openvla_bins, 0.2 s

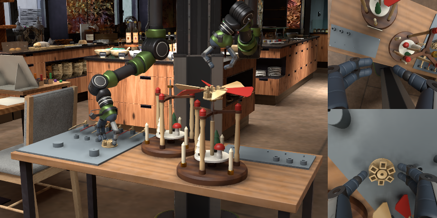R -236 129 1862, -2 97 24, -67 -19 71, 67, tips 0 -43 145, 12 42 146, -12 42 146. L 219 -159 1744, -8 99 7, -96 -9 27, 40, tips 0 29 129, 12 -28 131, -12 -28 130. Base. Camera 539, -1 -98 -21

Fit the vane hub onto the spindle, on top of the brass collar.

128 130 128 128 128 128 136 128 128 128 128 128 128 128 128 128 128 128 128 128 128 128 81 128 128 128 128 128 128 128 128 128 128 128 128
